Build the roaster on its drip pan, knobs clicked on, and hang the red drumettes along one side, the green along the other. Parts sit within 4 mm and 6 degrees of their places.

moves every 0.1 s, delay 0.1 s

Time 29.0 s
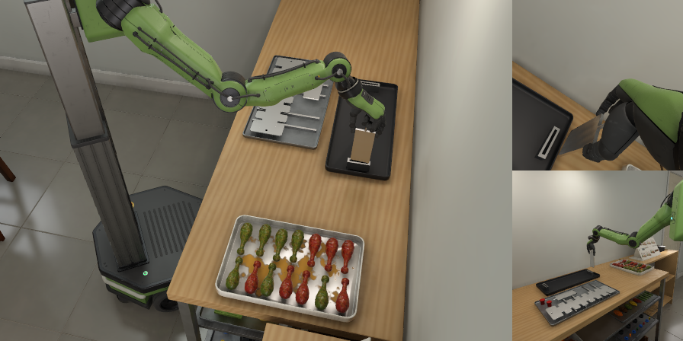C549 R569756512497599489595499468034t515512624i515578625m506545563r490543556e475722514

R498496496
hold
hold
R500499500
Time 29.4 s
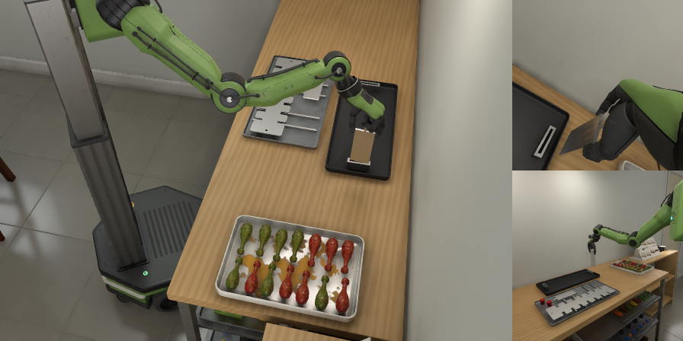C549 R569755511497599489594499467034t515512624i515578625m506545563r490543556e475722514

hold
hold
hold
R499499500500500500500
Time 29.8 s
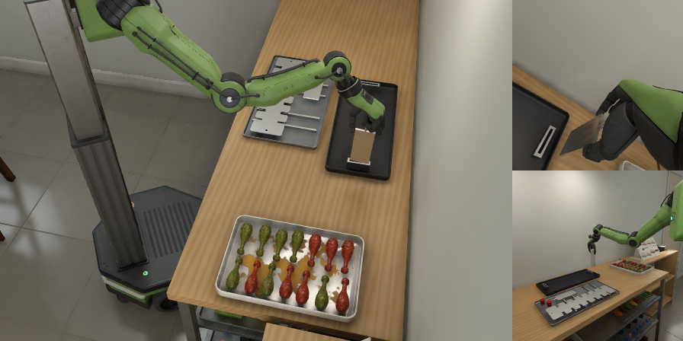C549 R569755511497599489594499467034t515512624i515578625m506545563r490543556e475722514

hold
hold
R500499500
hold
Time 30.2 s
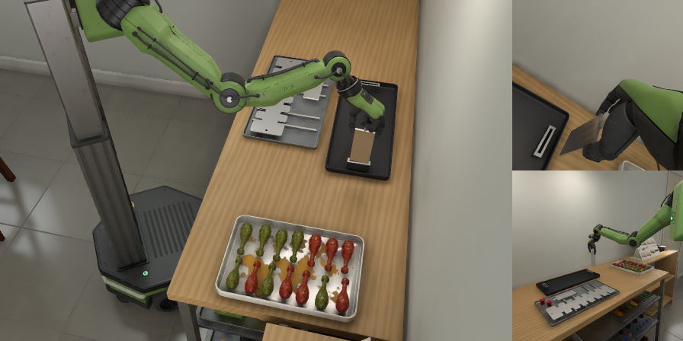C549 R569755511497599489594499467034t515512624i515578625m506545563r490543556e475722514

R500500501
R500501503500499500500
R501504506500498500500
R502507508500497500500
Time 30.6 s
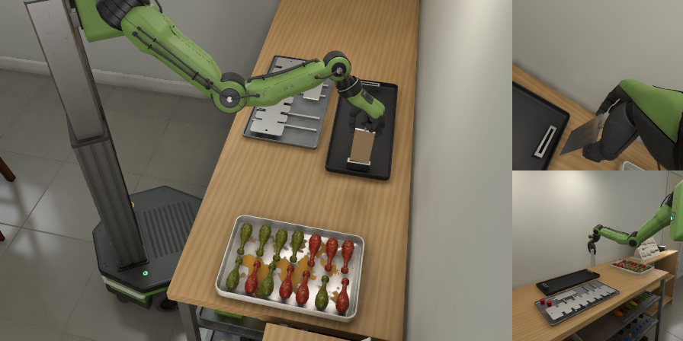C549 R569756512497599489595499468034t515512624i515578625m506545563r490543556e475722514

R503509511500496500500t502519498
R503511513501496500500
R503511514501496500500
R503509512500496500500
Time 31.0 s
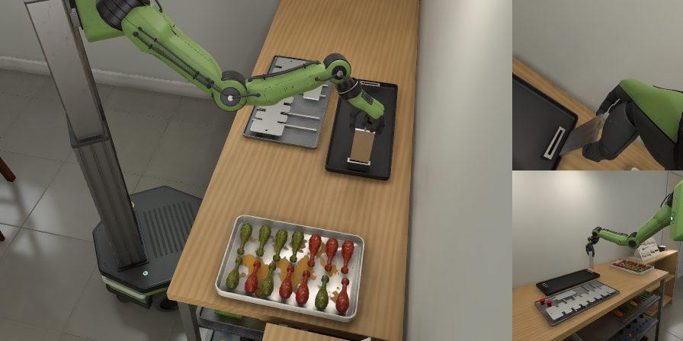C549 R570760517498599490596500474034t515512625i515578625m506545563r490543556e475723517

R502507510500496500500
R501505507
R500504504500499500500
R500504502
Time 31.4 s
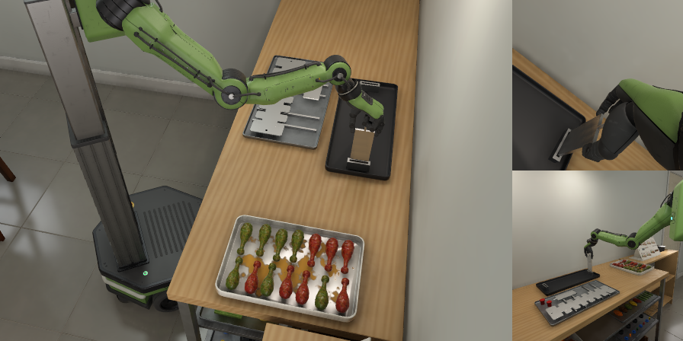C549 R571763520498599490597500477034t515513625i515578625m506545563r490543556e475723519

R500506500
R500506500500500499500
R500505500
R499502500500500500500
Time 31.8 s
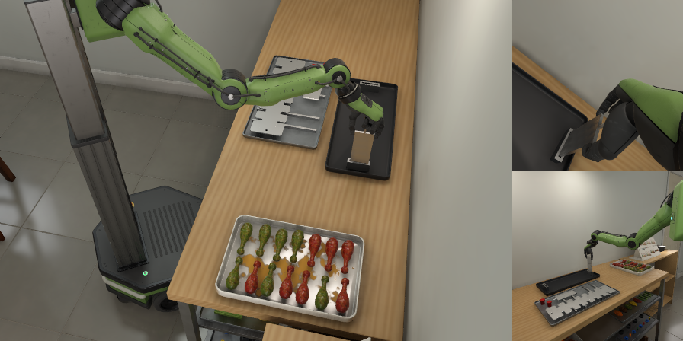C549 R571765520499599490598499478034t515512625i515578625m506545563r490543556e475724519

hold
R500499501
hold
R500501500
R500505500
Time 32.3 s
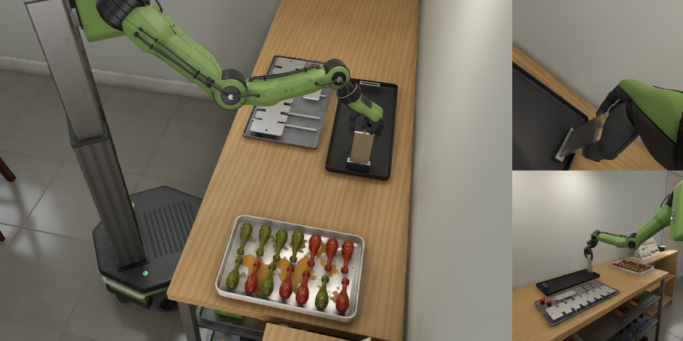C549 R571766520498599490598499478034t515512625i515578625m506545563r490543556e475723519

R500508500
R500509500
R499509500501500500500
R499509500
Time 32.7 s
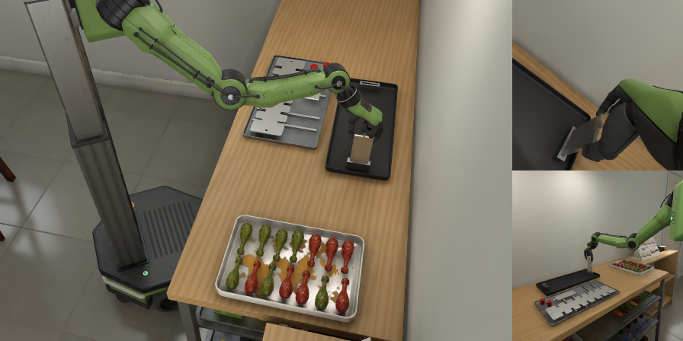C549 R571770520498600490598500478034t515513625i515578625m506545563r490543556e475724520

R500507500t501510499i501491499
Rt500499500i500499500
R500500500t500498500i500501500
Rt500498500i500503500
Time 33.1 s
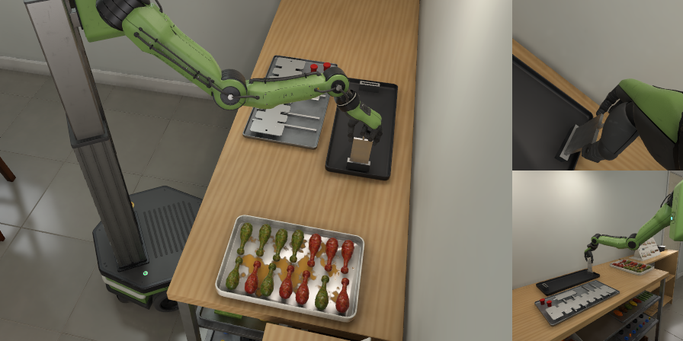C549 R571772520498600491598500478036t516511625i515579625m506545563r490543556e475724520

Rt500497500i500504500
Rt500493500i500508500m500499503r500499502
Ri500509500m500500506r500498506
Rm500500506r500497507
Rm500500506r500498506
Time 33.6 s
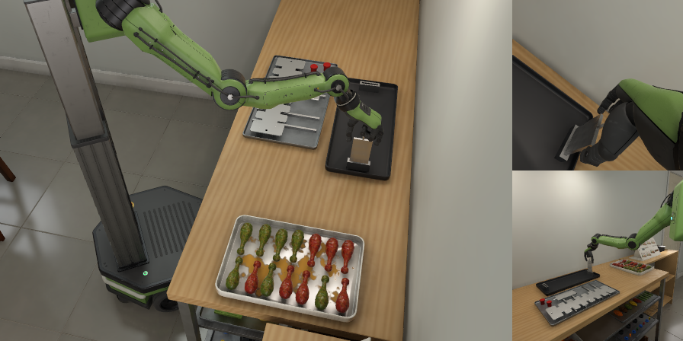C549 R571772520498600491598500478046t515505625i515587625m506544566r490542558e475724520

Rm500499505r500499504
Rm500499504
hold
Rr500500501
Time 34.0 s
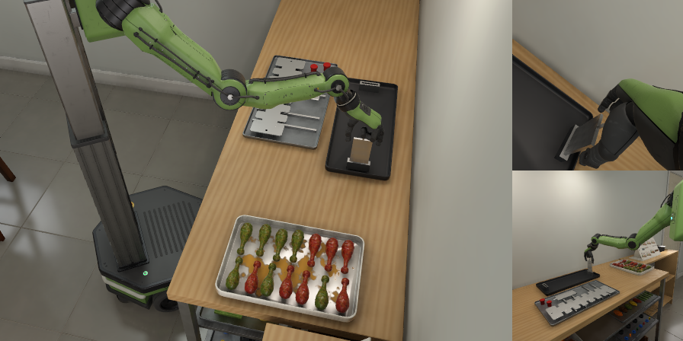C549 R571772520498600491598500478049t515503625i515590625m506543574r490540566e475724520

Rm500500501
hold
R500496501
R500488501500500500500
R500479500499501500500
R500473500
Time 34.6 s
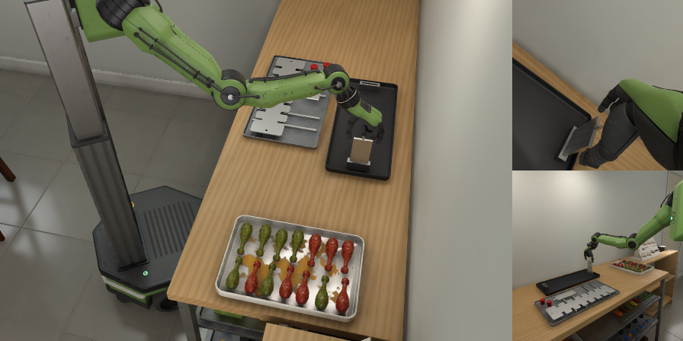C549 R571769520498600490597500478049t515503625i515590625m506543574r490540566e475724520

R500472500
R500475500499500500500
R500484500
R500493500
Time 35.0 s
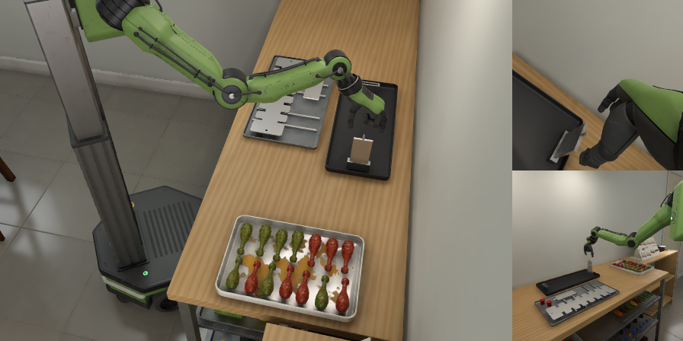C549 R571757520499599489597499477049t515503625i515590625m506543574r490540566e476722519

hold
hold
B500500502
B500500510
B500500522
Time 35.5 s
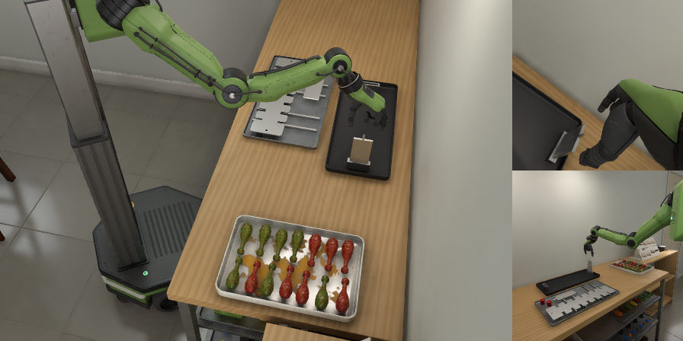C549 R571757520498599489597499477049t515503625i515590625m506543574r490540566e476722519

R500500502 B500500535
B500500545
B500500554
R500499501 B500500562
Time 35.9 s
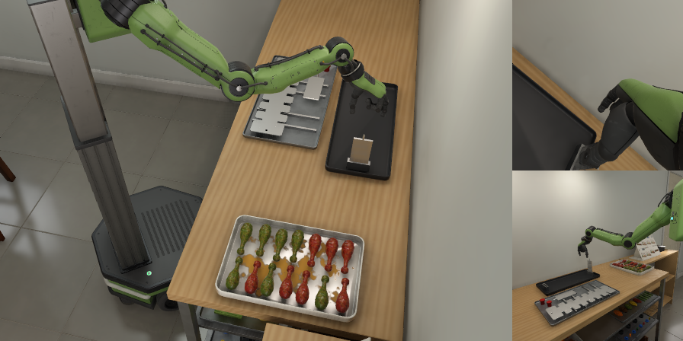C549 R575757538499599489599499486049t515503625i515590625m506543574r490540566e480722528

B500500569
B500500574
R499500501 B500500578
B500500580
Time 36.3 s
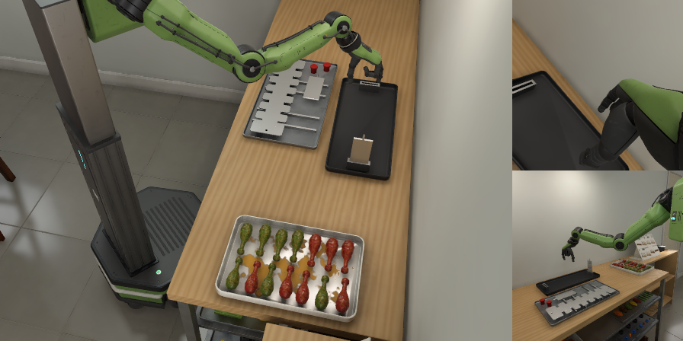C549 R576757578501599489600499506049t515503625i515590625m506543574r490540566e486722549

B500500579
B500500577
B500500574
B500500569
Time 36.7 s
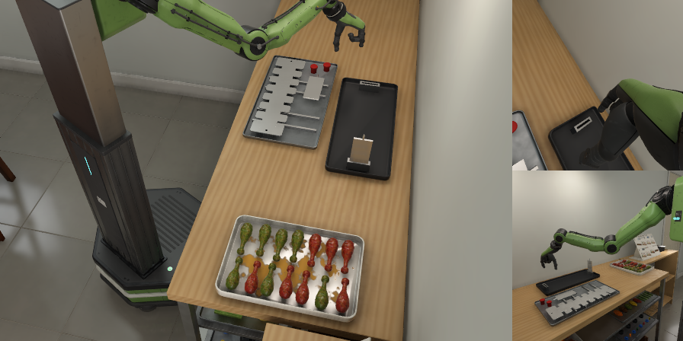C549 R568757623504599490596499529049t515503625i515590625m506543574r490540566e487722574

B500500561
B500500552
R500500499 B500500543
B500500533
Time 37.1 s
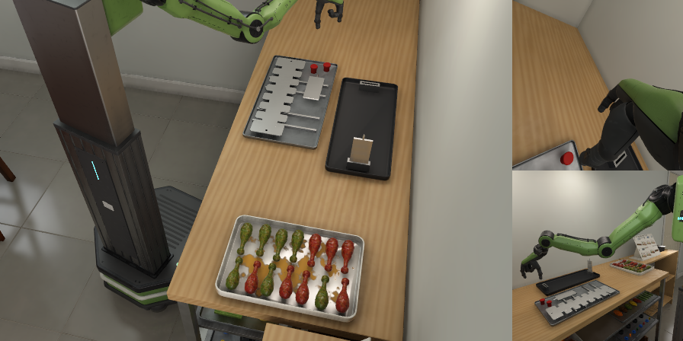C549 R554757657506599491588499547049t515503625i515590625m506543574r490540566e484722593

R501500499 B500500522
B500500510
R501500499
hold
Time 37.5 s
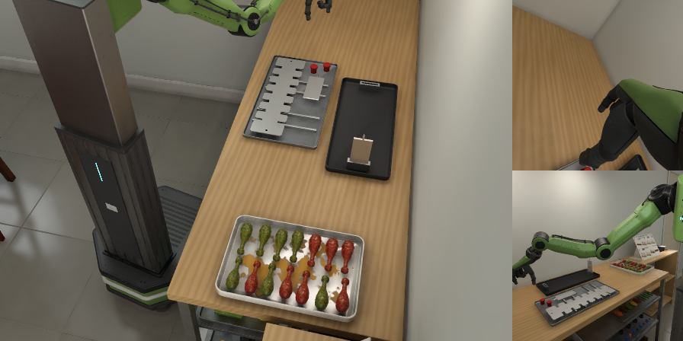C549 R547757669507599491585499553049t515503625i515590625m506543574r490540566e482722601

hold
hold
hold
R501504490502505500500t500501500i500498500
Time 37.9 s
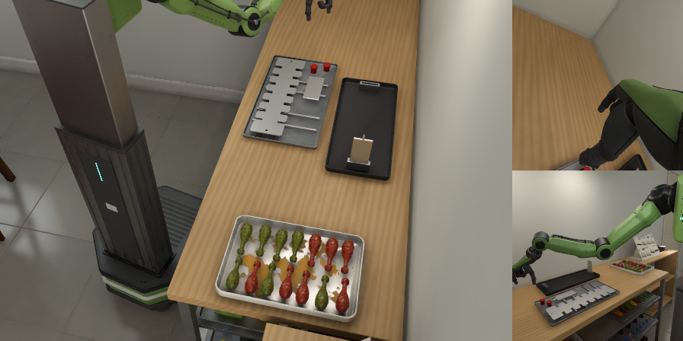C549 R548757669507599491585499553049t515503625i515590625m506543574r490540566e482722600

R503509478504511500500t500506500i500493500m500500499r500500499
R504514465506518501500t500502500i500499500m500501500r500501500
R503518456509523500500i500501500r500500501
R501521450511524499500r500500501
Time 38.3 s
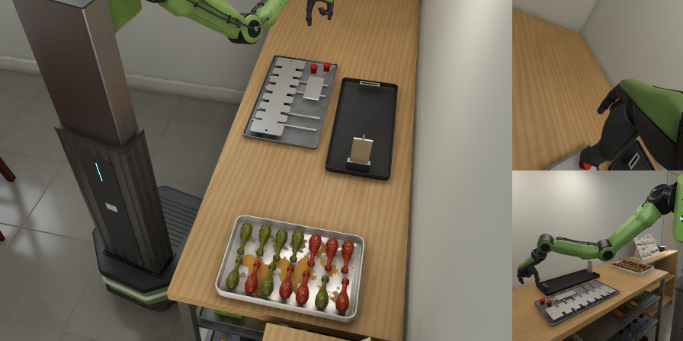C549 R549761658505600497594497535044t516506625i515587625m506544574r490540566e482728587

R499523447511525498500
R497523448512524498500m500499500
R494523451513522498500
R492522455513520499500
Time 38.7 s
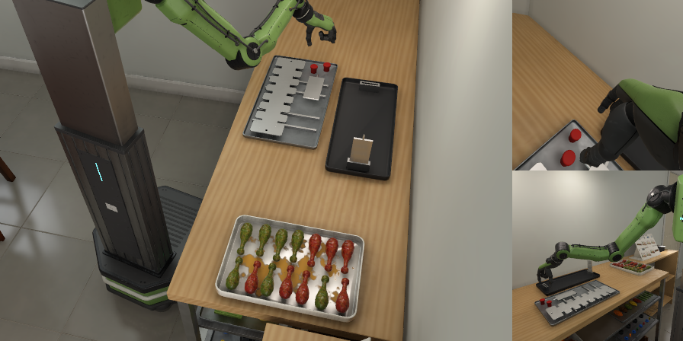C549 R549771636509599512600491499046t516505625i515588625m506544574r490540566e482733563

R491520460512517499500
R491516470510512500500
R493511480507508500500
R496506490504505500500
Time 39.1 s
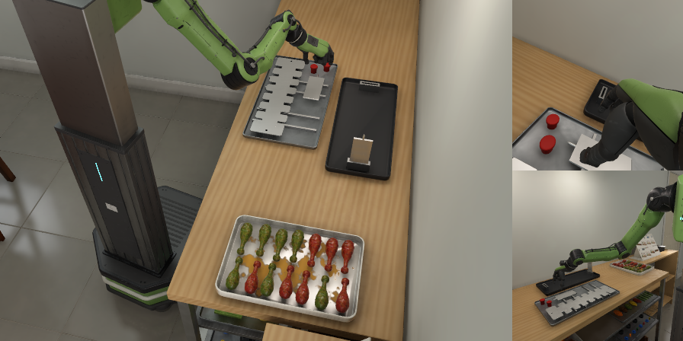C549 R546778623514596525597491478046t516505625i515588625m506543574r490540566e480732550

hold
hold
hold
hold
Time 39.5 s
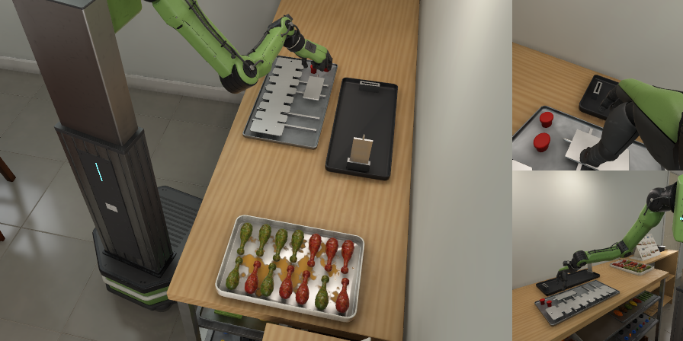C549 R545780620515595528596493473046t516505625i515588625m506543574r490540566e480732546

hold
R502510505500499502500
R504521509500498503500
R504530512500497504500
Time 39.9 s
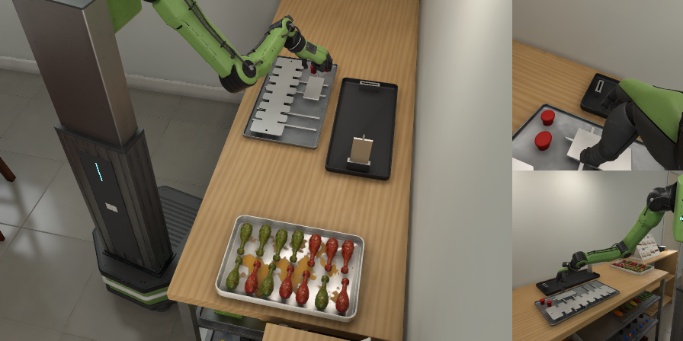C549 R545784622512595528597495475046t516505625i515588625m506543574r490540566e479734550

R502533512500497505500
R500530508500498504500
R500522503501499503500
R500512500
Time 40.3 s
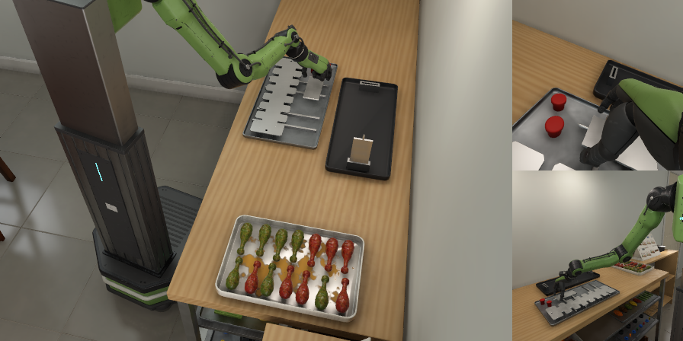C549 R546797626506596528597501478046t516505625i515588625m506543574r490540566e476737557

hold
hold
Rt500503500i500495500
Rt500504500
Ri500494500
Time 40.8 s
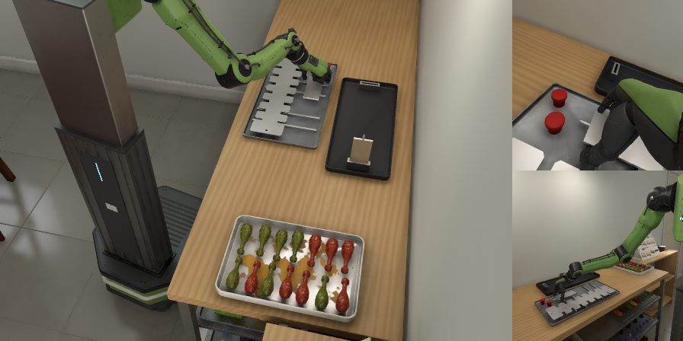C549 R546798625506596529597501478045t516506625i515587625m506543574r490540566e475737558

Rt500504500i500495500
Ri500495500
Rt500503500i500495500
Rt500503500i500495500
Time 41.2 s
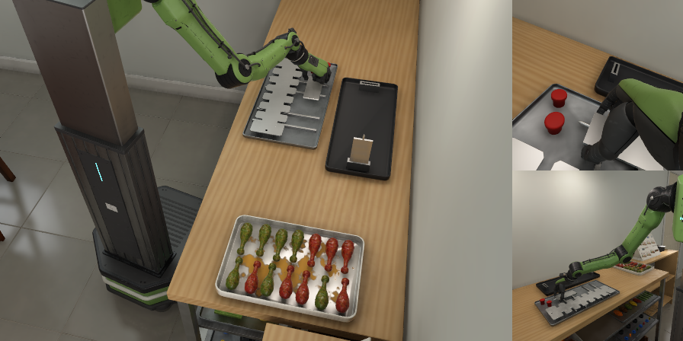C549 R546798625506596529597501478037t516510625i515580625m506543574r490540566e476737558

Rt500502500i500498500
Rt500507499i500494499m500500498r500500497
Rt500508499i500492499m500500497
Rt500510499i501491499m500500497r500500497
Ri501490499m500500497r500500497
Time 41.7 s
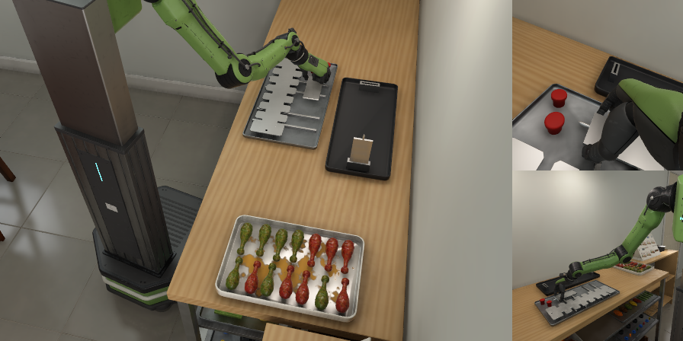C549 R546798625506596529597501478035t515511624i515578625m506543572r490540564e476737558

R500498500m500500497r500500497
R500490499498500499500m500500497r500500497
R499480499496500499500
R498475498493500499500i501491499m500500497r500501497
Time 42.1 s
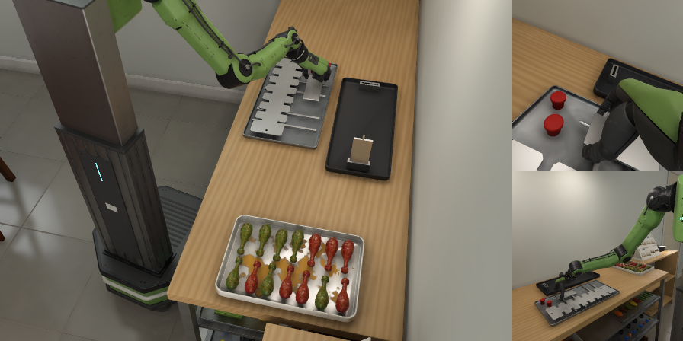C549 R546793625507596526597500477034t515512624i515578625m506543568r490540560e476736557

R499474496491500500500
R499475495489500501500m500500497r500501498
R498477495488500503500
R498479493487500504500m500501498r500501498
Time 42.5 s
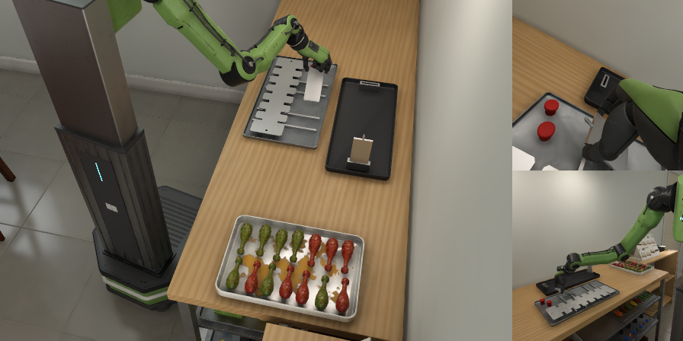C549 R545784623506599513597497478034t515512624i515578625m506543565r490541557e479735557

R498479491486500504500
R498481488485500506500
R498483487485500507500
R497484485486500507500
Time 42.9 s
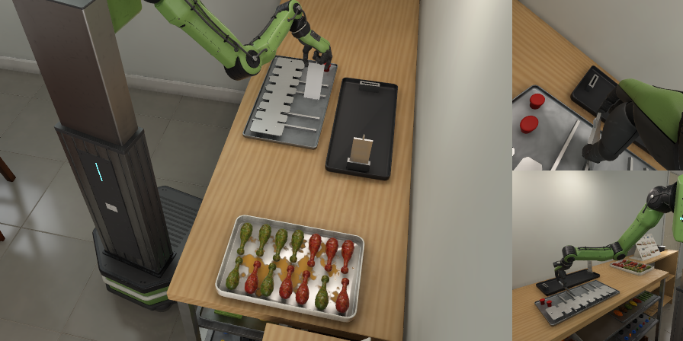C549 R544775617497599490598500478035t515512624i515578625m506544564r490542556e483732563

R496484482487500506500
R495484478488501504500
R494483477490501502500
R495481481493501500500
